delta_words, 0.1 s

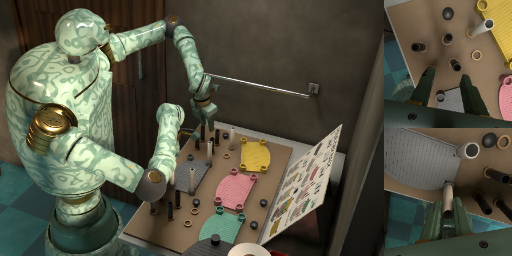R -57 990 1148, 1 100 0, 13 0 -99, 17. L 76 971 1361, 18 98 13, 61 -1 -79, 40. Base. Camera 1114, 1 59 81, 100 -2 0

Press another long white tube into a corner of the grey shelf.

R down 8 tipaway 0 close 17 L right 0
